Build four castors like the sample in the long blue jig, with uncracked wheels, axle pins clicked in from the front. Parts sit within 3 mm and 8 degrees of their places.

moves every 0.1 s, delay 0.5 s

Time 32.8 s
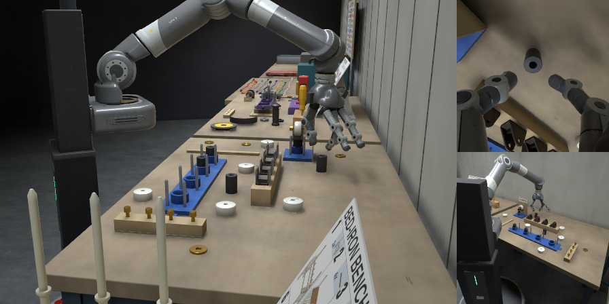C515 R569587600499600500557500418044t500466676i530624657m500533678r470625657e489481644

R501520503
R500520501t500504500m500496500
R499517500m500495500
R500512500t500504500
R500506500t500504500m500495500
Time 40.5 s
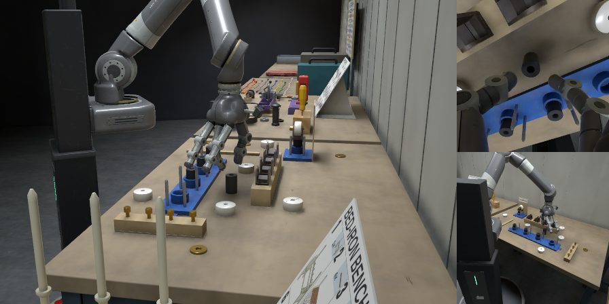C515 R499587554500600500435500424044t500465676i530625657m500532678r470624657e474462631

R500506501t500504500m500495500
Rt500504500m500495500
Rt500504500m500495500
Rt500504500m500495500
Rt500501500m500501500
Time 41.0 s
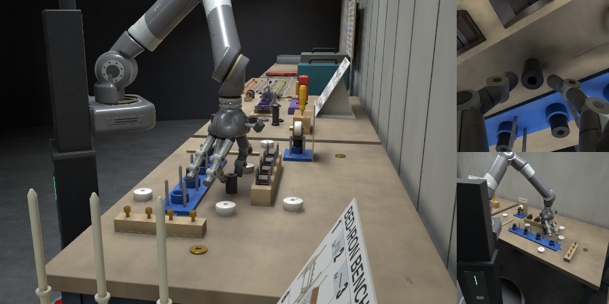C515 R500597554500600500435500424037t500468676i530625657m500529678r470624657e478467628

Rt500507498i500497503m500488496r500498502
R500499500t500515495i500493506m500475490r500493506
R500495500t500521492i500493506m500466485
R499489499i500492506m500468485r500492506
R496482497499502500500t500522491i500492506m500468485r500492506
R490476493498506500500t500522492i500492506r500492506
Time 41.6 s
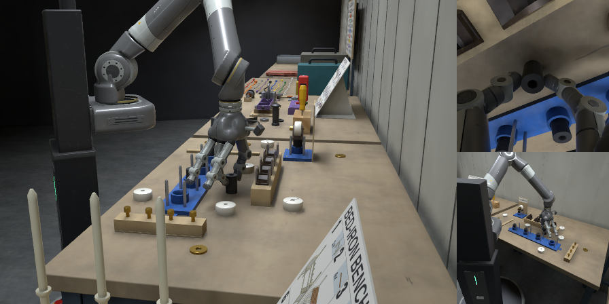C515 R500598555500600500435500424029t500473676i530625657m500525678r470624657e478467629

R477471485497514499500i500492505r500492505
R465470477495523499500i500492505r500492505
R458477471492530498500t500521492i500492505r500492505
R455486470491534496500i500492505r500492505
R455498470491534495500
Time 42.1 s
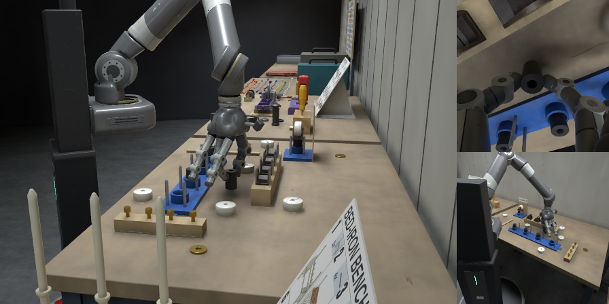C515 R498592553500600499433499425024t500474675i530614666m500522678r470613666e475463631

R458508472492529496500
R470512480495518498500
R484512489497509499500
R494507496
hold
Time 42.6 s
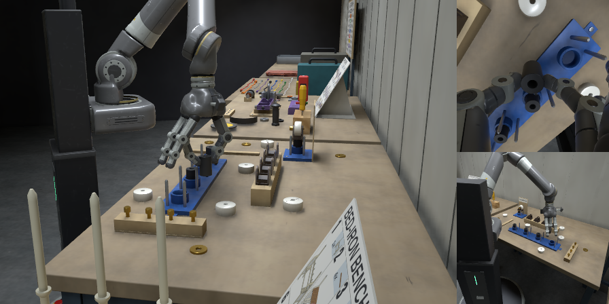C515 R478581539502599486405498468024t500474675i530601674m500522678r470601674e471460632

hold
hold
R500505501
R500509502501500501500
R500507503
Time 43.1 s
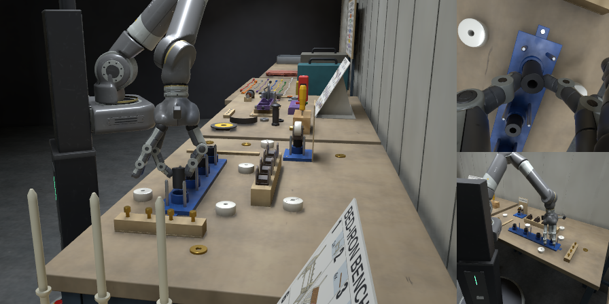C515 R467586531502598479400500492024t500474675i530599675m500522678r470599675e474463627

R500503503502500500500
R500502500507500500500
R500503495512500501500
R500507492514500501500
R500509494512500501500
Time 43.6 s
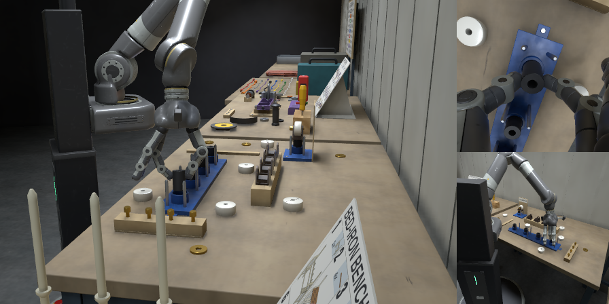C515 R467589532500598480400499492024t500474675i530599675m500522678r470599675e475464626

R500509497
R500510500502500500500t500516494m500475490
R499507501t500506498m500491497
R500503500t500499500m500501500
R500500500t500498500m500502500
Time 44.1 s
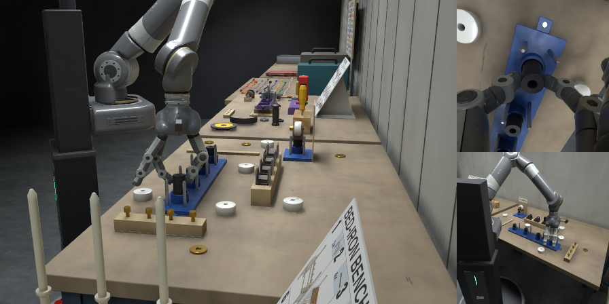C515 R467592531499600497400499492024t500474675i530599675m500522678r470599675e478469614

Rt500497500m500503500
Rt500496500m500503500
Rt500492500i500512492m500507500r500512492
Rt500495500i500519488r500515491
Ri500519487r500516490
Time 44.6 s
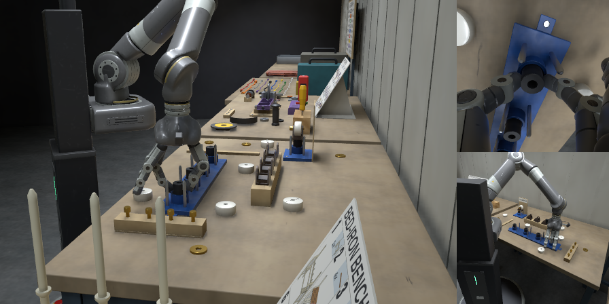C515 R467595530499600501400499492029t500472675i530599675m500525678r470599675e479471611

R500499500i500513490r500514490
R500493500r500507494
R500487500i500505496r500505496
R500483500i500505496r500505496
R500482500i500505496
R500483500r500504496
